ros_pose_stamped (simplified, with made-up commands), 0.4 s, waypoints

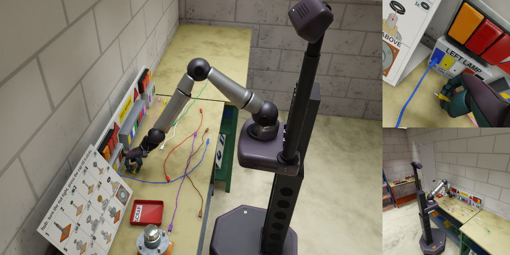R 630 194 879, -1 11 -99, 100 6 -1, 7, tips 15 36 123, 24 58 125, 7 58 124, -10 42 56, -22 42 51. Base. Camera 84 1267 2070, 19 -76 -62, -97 -24 0
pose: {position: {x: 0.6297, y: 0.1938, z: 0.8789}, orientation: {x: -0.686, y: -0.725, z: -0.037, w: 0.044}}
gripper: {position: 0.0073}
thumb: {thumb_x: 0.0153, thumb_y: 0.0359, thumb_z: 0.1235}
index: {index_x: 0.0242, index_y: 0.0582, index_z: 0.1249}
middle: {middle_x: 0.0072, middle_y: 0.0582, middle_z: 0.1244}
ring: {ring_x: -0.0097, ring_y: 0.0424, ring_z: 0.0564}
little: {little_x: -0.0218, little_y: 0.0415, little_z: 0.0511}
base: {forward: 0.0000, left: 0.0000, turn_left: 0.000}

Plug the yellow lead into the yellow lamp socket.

pose: {position: {x: 0.6188, y: 0.2090, z: 0.9074}, orientation: {x: -0.832, y: -0.543, z: -0.063, w: 0.097}}
gripper: {position: 0.0000}
thumb: {thumb_x: 0.0174, thumb_y: 0.0577, thumb_z: 0.1146}
index: {index_x: 0.0213, index_y: 0.0463, index_z: 0.1198}
middle: {middle_x: 0.0060, middle_y: 0.0481, middle_z: 0.1194}
ring: {ring_x: -0.0098, ring_y: 0.0418, ring_z: 0.0568}
little: {little_x: -0.0215, little_y: 0.0415, little_z: 0.0510}
base: {forward: 0.0000, left: -0.0003, turn_left: 0.000}
